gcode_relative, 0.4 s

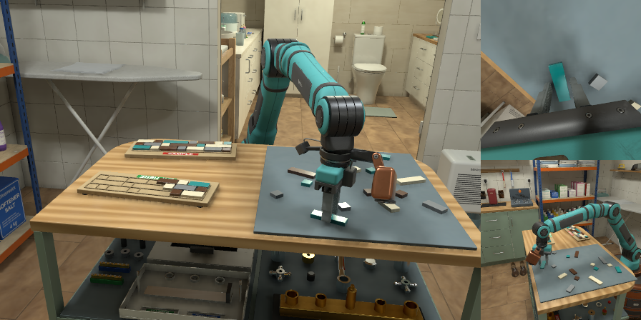R 972 -112 28, 0 0 -100, -72 69 0, 36. Camera 1755 -537 492, -90 25 -37, 26 97 2

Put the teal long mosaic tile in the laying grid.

G91 G1 X0.0 Y0.1 Z-0.9 A0.0 B0.0 C0.0 S0.0
